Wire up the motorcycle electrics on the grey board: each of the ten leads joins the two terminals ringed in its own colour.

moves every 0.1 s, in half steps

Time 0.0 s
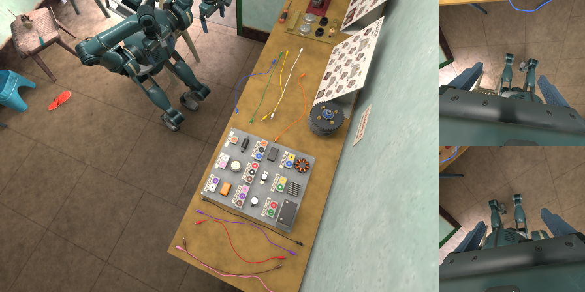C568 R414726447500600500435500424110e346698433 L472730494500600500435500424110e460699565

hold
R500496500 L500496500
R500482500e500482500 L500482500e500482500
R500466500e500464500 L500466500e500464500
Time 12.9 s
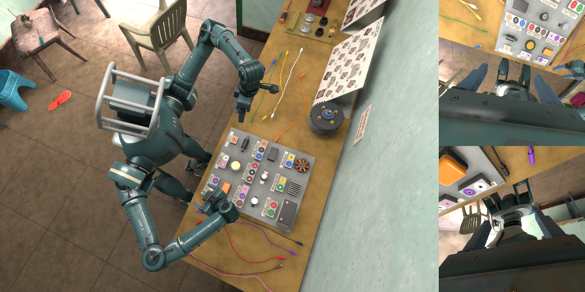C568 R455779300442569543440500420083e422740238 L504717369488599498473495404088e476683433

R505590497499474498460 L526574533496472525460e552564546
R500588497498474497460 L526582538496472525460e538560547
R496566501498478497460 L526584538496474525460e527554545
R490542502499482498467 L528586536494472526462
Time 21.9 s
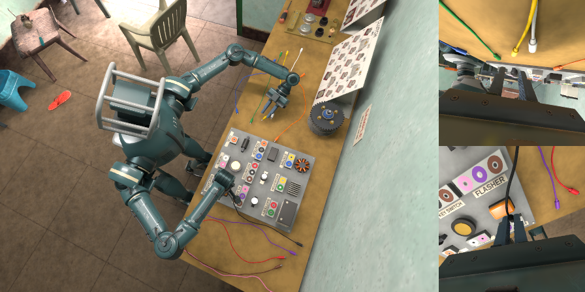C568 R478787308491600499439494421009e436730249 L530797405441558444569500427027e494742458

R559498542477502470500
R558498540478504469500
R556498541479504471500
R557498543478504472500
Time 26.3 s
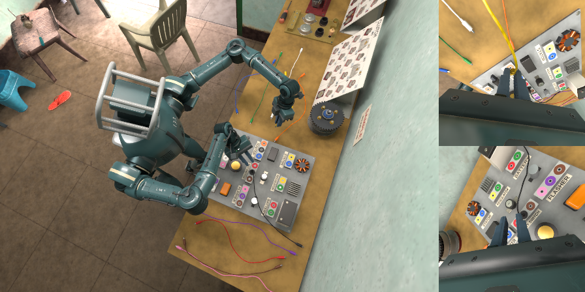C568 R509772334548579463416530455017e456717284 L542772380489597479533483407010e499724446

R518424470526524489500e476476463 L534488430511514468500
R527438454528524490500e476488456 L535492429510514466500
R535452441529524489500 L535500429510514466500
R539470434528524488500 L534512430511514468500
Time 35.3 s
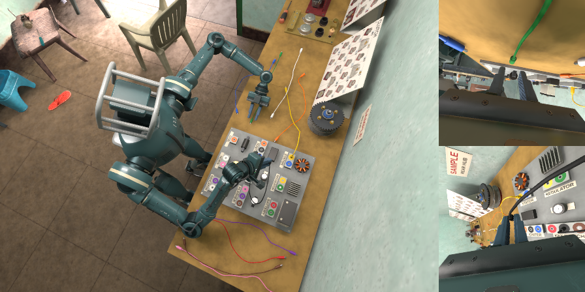C568 R528759330568562538471571436010e448770268 L514800402467558426591499458028e471744479

R490502566473474497500 L498504501498498504500
R489506564472472495500
R490510563472472495500
R490518563474474494500
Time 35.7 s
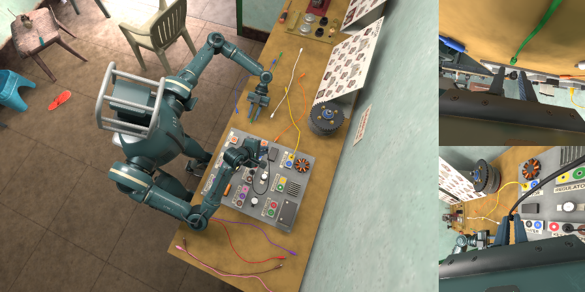C568 R526761346562569537490554417010e453765275 L513801402466557425591500459028e471745479

R491526560474474494500
R491540550473474497500
R493548542473472497500
R496556532472472495500
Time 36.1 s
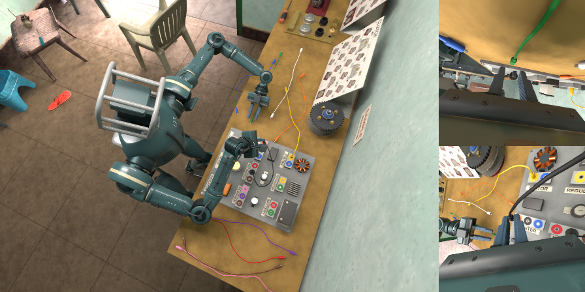C568 R524770357557574535510536407010e457763281 L513801402466557425591500459028e471745479

R498562521472474495500
R498566511473474497500
R498566504473474497500e499502498
R498560501472474495500
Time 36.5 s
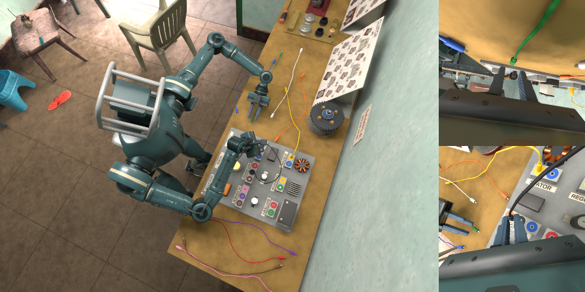C568 R524783359554579531527518405010e457764282 L513801402466557425591500459028e471745479

R500554497474474494500
R502542499478476496500
R500528497482482498500
R500512500
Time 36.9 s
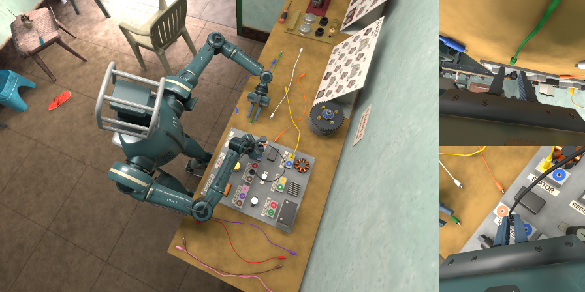C568 R524792359551582525544500410010e457764283 L513801402466557425591500459028e471745479

R500502500497498500500
hold
hold
R500500500
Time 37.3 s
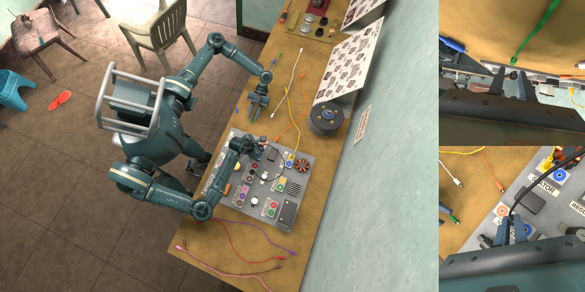C568 R524792359551582525544500410010e457764283 L513801402466557425591500459028e471745479

hold
R497500500
R496498501
R496496501
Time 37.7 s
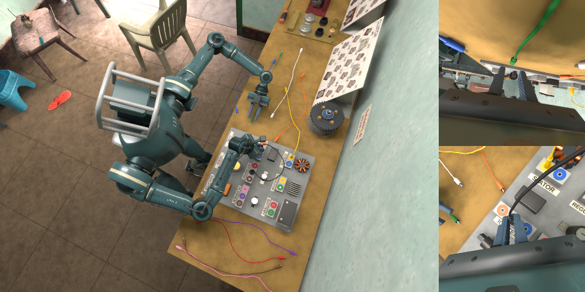C568 R523792359551582525544500410010e457764283 L513801402466557425591500459028e471745479

hold
hold
hold
R502510499499500498500 L498516501
R500518497500500497500 L496528501500498500500
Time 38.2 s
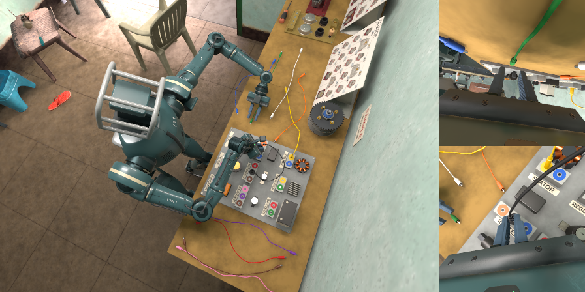C568 R523793359552582525544499410010e457764283 L513802402466557425591500459028e471745479

R500520497500500497500 L497528500
R500516500 L500520500500500500473
R498518501 L500512500
R500524500500500503500 L500506500
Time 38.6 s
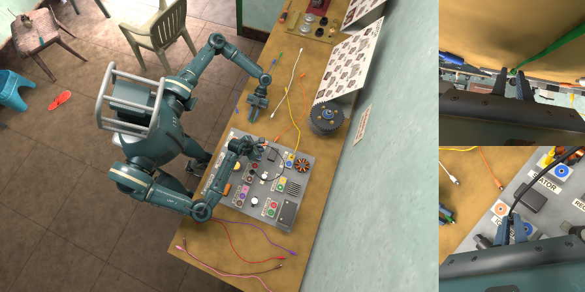C568 R523796358553581525544499410010e456767282 L512806403466557425591500459015e472745479

R499536498497500507500
R499542498497500510500
R497536500
hold
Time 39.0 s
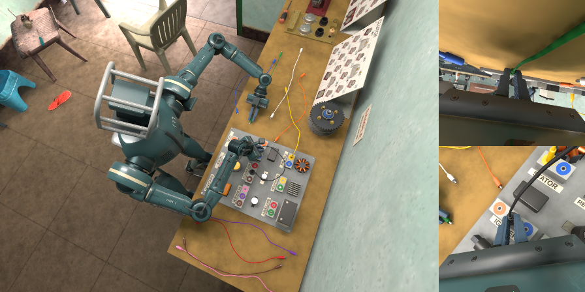C568 R523798358553581525544499410010e456768282 L512806402466557425591500459010e472745478

hold
hold
R500524500498500504510
R501512502500500500507
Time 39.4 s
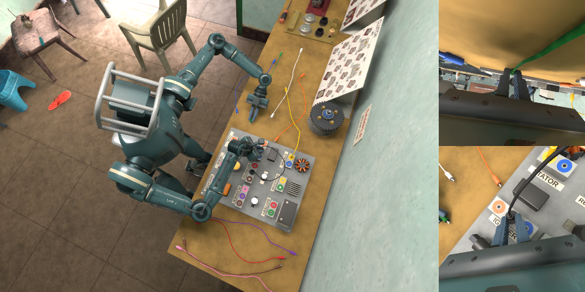C568 R523799358553581524544499410014e456768282 L512806402466557425591500459010e472745478

R504498502
R503496505
R503492500
R502492499501500502500
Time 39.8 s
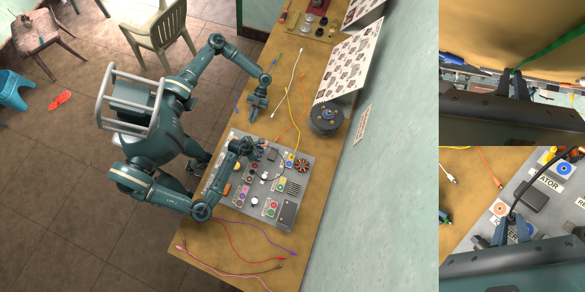C568 R524798359553581525544499410017e456768282 L512806402466557425591500459010e472745479

R496488498507506503500
R489480495515514504500
R485464493521522505500
R486450490526526506500e495496482
